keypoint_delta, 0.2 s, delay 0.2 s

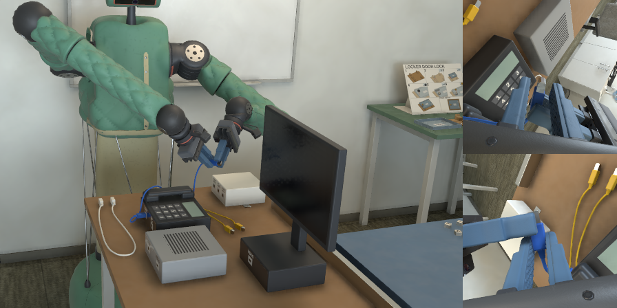R -34 617 1766, 56 72 40, -23 60 -76, 15. L -6 614 1768, -27 61 -75, -28 -79 -54, 23. Base. Camera 828, 2 32 95, 100 -5 0

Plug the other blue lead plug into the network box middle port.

R500500500497509488504491511 L503495506498495497501504503 B500500500
